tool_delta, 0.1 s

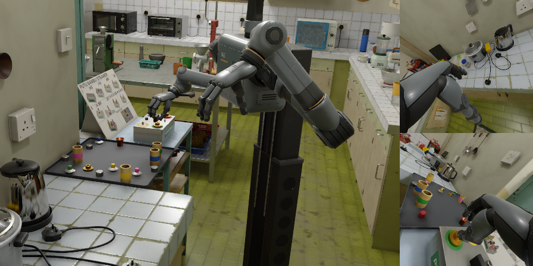R -170 656 2078, -30 91 -28, -68 -42 -61, 35, tips 17 21 124, 26 72 125, 6 73 124, -13 40 66. L 77 333 1119, 0 100 0, 92 0 38, 96, tips 17 13 122, 29 -106 123, 6 -107 125, -18 -107 121. Base. Camera 791, 2 33 94, 100 -5 0

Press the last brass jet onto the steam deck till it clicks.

R510547508504500500501t500501500i500500500m500500500r500500500 L500500500 B500500500
